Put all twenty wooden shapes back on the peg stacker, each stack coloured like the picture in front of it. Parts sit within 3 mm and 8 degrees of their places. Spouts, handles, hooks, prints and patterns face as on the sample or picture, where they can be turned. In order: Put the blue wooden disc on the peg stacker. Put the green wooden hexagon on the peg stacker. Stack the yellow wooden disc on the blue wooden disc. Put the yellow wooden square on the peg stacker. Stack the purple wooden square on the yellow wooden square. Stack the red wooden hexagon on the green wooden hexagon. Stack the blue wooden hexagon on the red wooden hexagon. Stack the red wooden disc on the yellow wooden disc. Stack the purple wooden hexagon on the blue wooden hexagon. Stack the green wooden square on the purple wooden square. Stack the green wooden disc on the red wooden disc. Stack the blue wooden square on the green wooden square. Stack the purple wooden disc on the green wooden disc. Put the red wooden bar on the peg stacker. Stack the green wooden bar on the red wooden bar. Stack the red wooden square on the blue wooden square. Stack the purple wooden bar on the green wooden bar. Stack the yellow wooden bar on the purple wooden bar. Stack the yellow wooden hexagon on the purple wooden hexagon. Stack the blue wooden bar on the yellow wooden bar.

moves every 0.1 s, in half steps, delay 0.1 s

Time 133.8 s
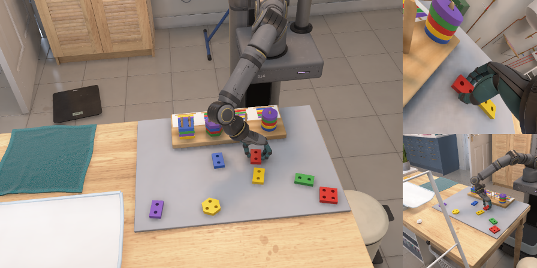C545 R532759487500600500600500492030t513519604i518560605m503561605e545678544

Ri499491498
Rt501513497
R500498500
R500488500
R498476501500502500500
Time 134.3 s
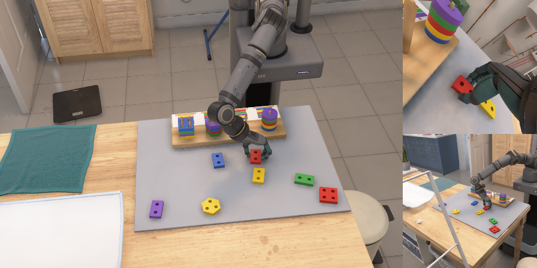C545 R532759487500600500600500492029t513518604i517560605m503560605e545678544

R498468504500512500500
R497464510500524500500
R495460516500534500500
R492458520501540502500
R489456525501542502500
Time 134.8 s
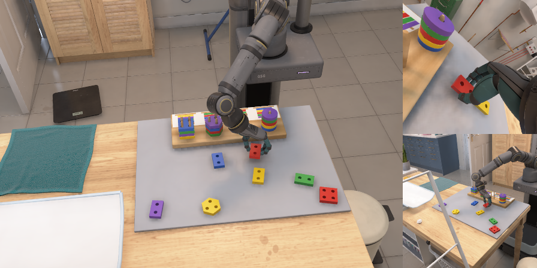C545 R532752488500600500598500480029t513518604i517560605m503560605e546670547

R490458527500544500500e523440535
R490458530500544500500
R490460530502544499500
R489460533502544499500
R487460534500544500500
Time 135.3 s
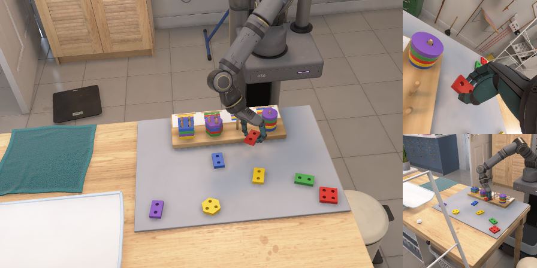C545 R530743494500600500586500448029t513518604i517560605m503560605e551657555

R487462534500542500500
R487464534500542500500
R487466534500544500500
R487466537501544502500
R485468538503544500500
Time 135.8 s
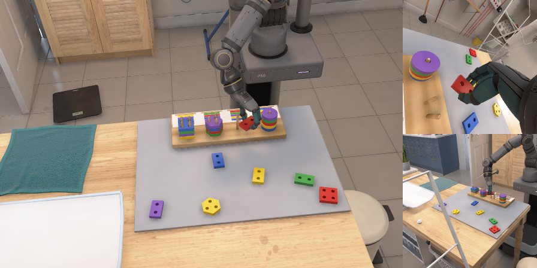C545 R527735502500600500563500423029t513518604i517560605m503560605e554645567

R485472541502544499500
R485478541500544500500
R485488543500542500500
R487504537500540500500
R488520528500538500500
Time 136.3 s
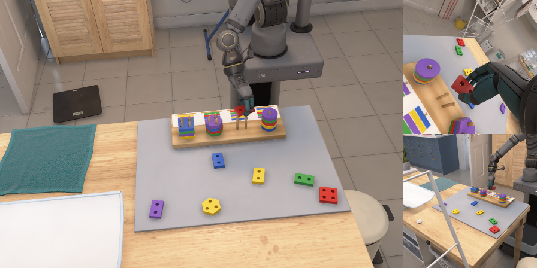C545 R524729511500600500534500406029t513518604i517560605m503560605e553637583

R493526517500532500500
R497526510501526502500
R500520503503518500500
R500514500500512500500
R499506498500506500500
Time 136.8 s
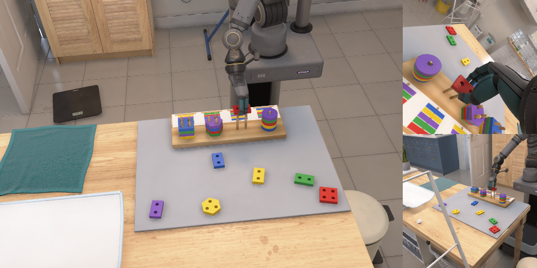C545 R523734515500600500510500401029t513518604i517560605m503560605e552635588

Rt500513497m501496499
R499500498
hold
hold
R500502500
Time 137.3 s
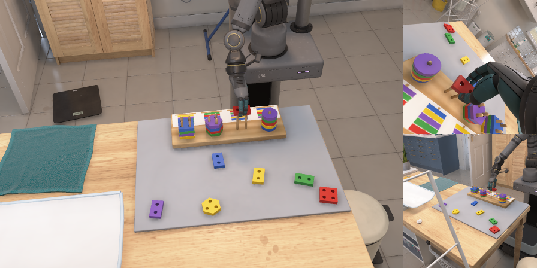C545 R523734515500600500508500400029t512518604i517560605m504561605e553635588

R502506499
R502514499
R500520497e511508477
R499528498e514512468
R499538498
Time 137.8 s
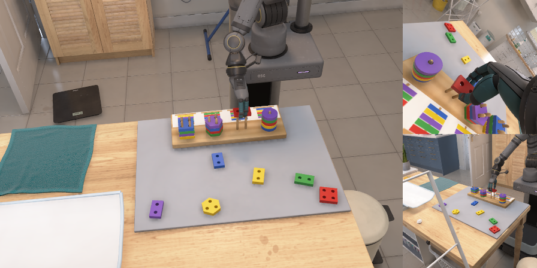C545 R523737515500600500508500400029t512518604i517560605m504561605e553636586

R500550500
R500558500
R498560501
R498554501
R500542500
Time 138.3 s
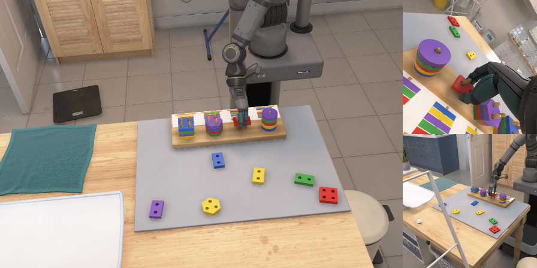C545 R523747515500600500508500400029t512518604i517560605m504561605e556641574

R499526498
hold
R499504498
hold
hold
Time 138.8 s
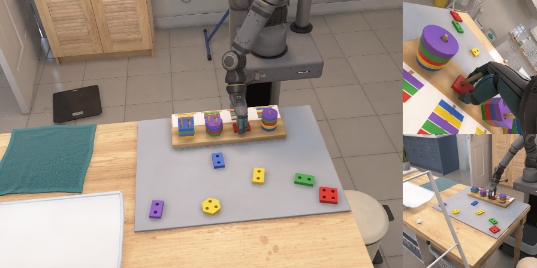C545 R523753515500600500508500400030t512518604i517560605m504561605e556645569

R500500500t501510498i500494499m500497499
R500498500t500503500i500498500m500499500
Rt500499500i500501500m500501500
Rt500499500i500501500m500501500
R500490500t500498500i500502500m500502500
R499478498t500498500i500502500m500503500
R499452498t500494500i500506500m500506500
R499428498t500493500i500508500m500507500
R505404494500504500500m500506500
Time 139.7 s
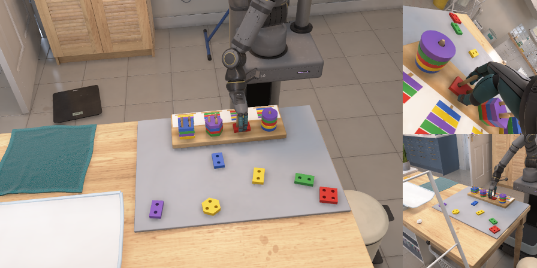C545 R523750515500600500508500400037t512514604i518563605m504565605e556642572

R512394486500506500500t501496500i500504500
R532410459500510500500
R553438434500514500500
R571474414500516500500
R579500408500516500500
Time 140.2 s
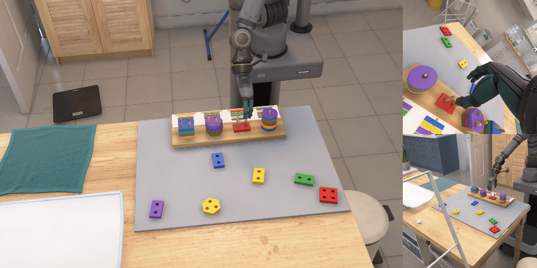C545 R528730509500600500502500400049t513508604i518570605m504570605e554635589

R581522407500516500500e574536429
R581532407500516500500e580546427
R577540409500516500500e580558427
R576546410499514498500e578566431
R574552412499514498500
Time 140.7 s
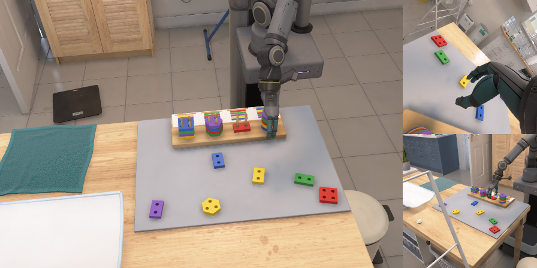C545 R545734488499600501490501401049t513508604i518570605m504570605e570643575

R573556413497516500500
R567558419497516500500
R562556425497514500500
R551552438499512498500
R541546451500510500500
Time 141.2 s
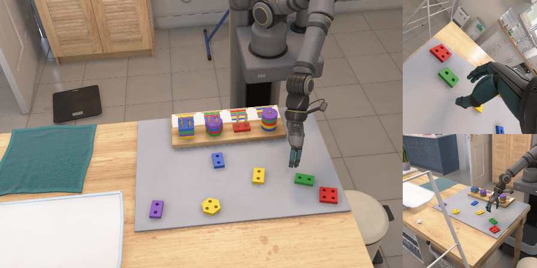C545 R561746469499600500479500402050t513508604i518570605m504570605e586663561

R525538467
R516528481500504500500
R506516491
hold
hold
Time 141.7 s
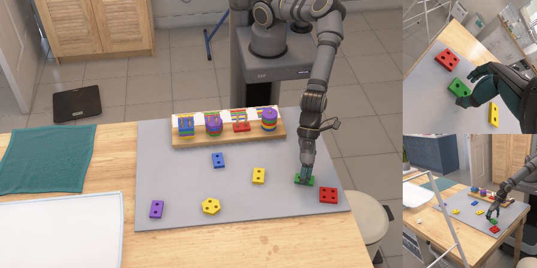C545 R567754462499600501474501403050t513508604i518570605m504570605e590675557

hold
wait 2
R497510500499500498500t500506500i500494500m500495500
R496520501t500512500i500489500m500489500
R496526501499502498500t500513500i500488500m500488500
R497522500t500503500i500499500m500499500
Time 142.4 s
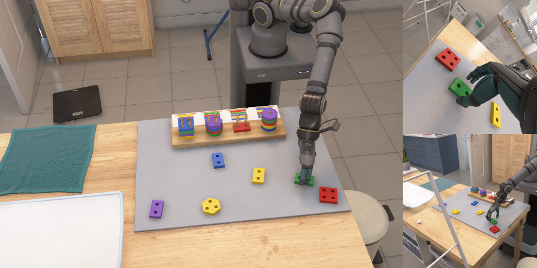C545 R567756462500600500474500403041t513512605i518565605m504566605e589675556

Rt500507498i500496499m500498499
R500508500t500506499
Rt501507499i500494499
Rt501508499i500494499m500497500
Rt501509499i500493499
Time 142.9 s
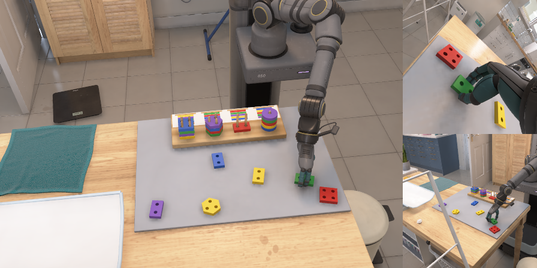C545 R567758462500600500473500404030t513518604i518561605m504561605e589677555

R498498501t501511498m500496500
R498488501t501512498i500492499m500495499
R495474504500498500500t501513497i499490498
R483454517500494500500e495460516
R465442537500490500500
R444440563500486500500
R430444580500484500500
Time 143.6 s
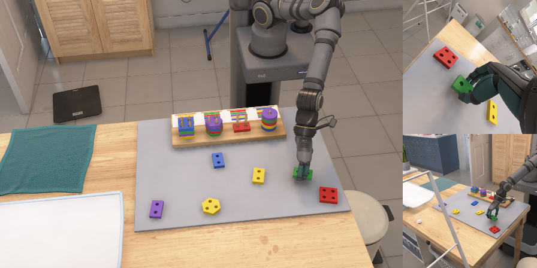C545 R564752464500600499476500403029t513519604i517560605m503561605e588670558

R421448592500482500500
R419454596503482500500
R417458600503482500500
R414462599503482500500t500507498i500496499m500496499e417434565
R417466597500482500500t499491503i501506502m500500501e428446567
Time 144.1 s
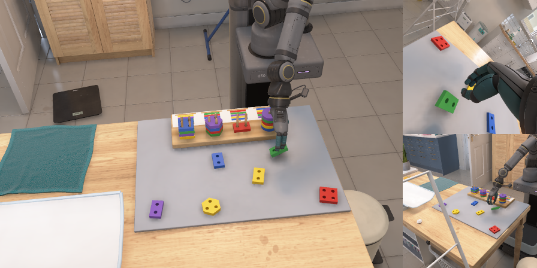C545 R548741484500600500489500401011t514530602i517551603m504557604e569646569

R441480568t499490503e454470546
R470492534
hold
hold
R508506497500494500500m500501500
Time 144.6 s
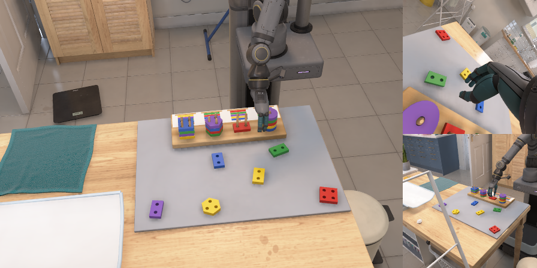C545 R537736498500600499497499400022t513522604i518557605m504557605e560639579

R517514493500488500500t500494500i500506500m500506500
R527526490500478500500t500488500i500511500m500512500
R535534487502474499500t500487500i500512500m500513500
R539540486502468499500m500509500
R542544487500466500500
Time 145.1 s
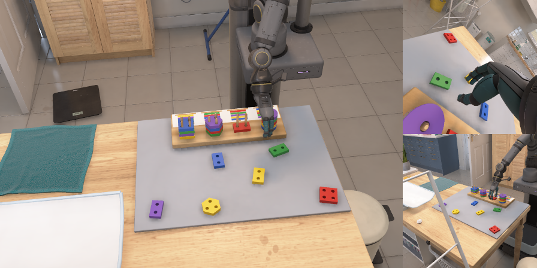C545 R541740496500600500508500400041t513513605i518566605m503567605e560641575

R539546486500466500500
R536544489500468500500
R527540490500472500500
R520534493500478500500
R509528496500484500500
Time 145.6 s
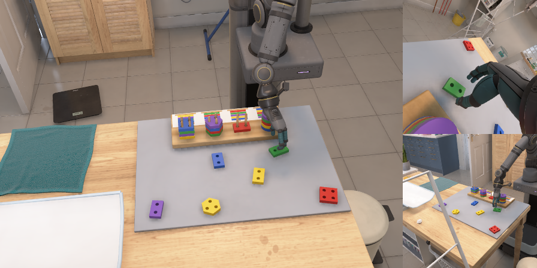C545 R550750493500600500533500405050t513508605i518570605m503571605e561647566

R504520499500488500500
R502510499
hold
hold
hold
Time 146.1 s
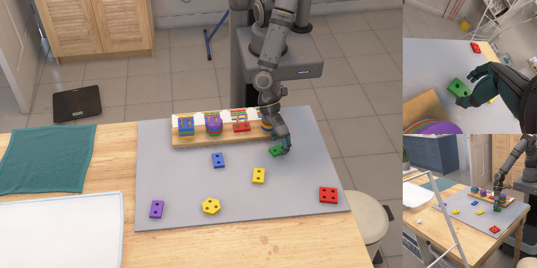C545 R551754493500600500541500409050t513508605i518570605m503571605e561649563

R500512500t500507500i500495500m500494500
R498522501499500498500t500512500i500489500m500489500
R498526501t500513500i500488500m500488500
R500522500t500503500i500498500m500499500
Rt501507499i500496499m500498499
R500508500
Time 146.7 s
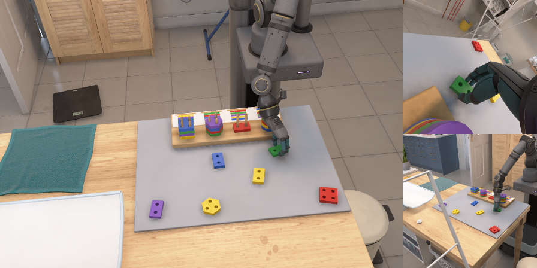C545 R551758493500600499541499409030t513518605i518561606m503561605e561651561

Rt501508498i499494499
Rt500509498i499494499m500497500
Rt500510498i499493499m500496500
R500498500t500511498i500492498m500496499
R500488500t501512498m500495499
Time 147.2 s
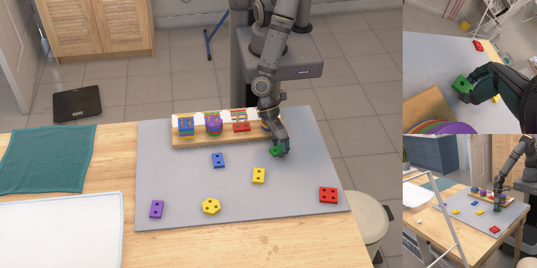C545 R551759493500600500541499409030t513519604i517561605m503561605e561652560

R498472501502502499500t501514497i500491498
R492446506502508499500
R482424513500514500500
R463410527500520500500
R443406541500522500500
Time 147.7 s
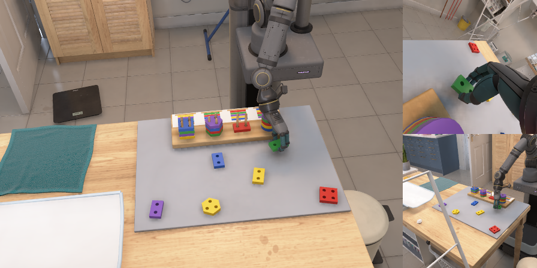C545 R550751494500600500537500407029t512519604i518560605m503561605e560647566

R424416555503524500500
R414428565503526500500
R409450569502524499500
R412468566500522500500
R424490555501518502500
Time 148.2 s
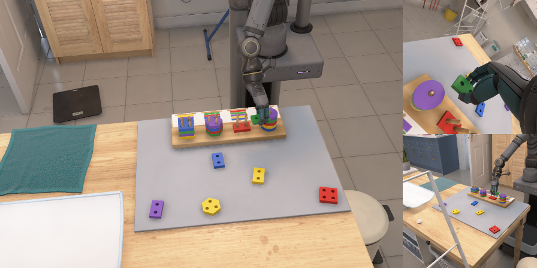C545 R535733506501600500519500402029t512519604i518560605m503561605e554636585

R442508542501516502500
R464518526
R482520513500508500500
R494514505
hold
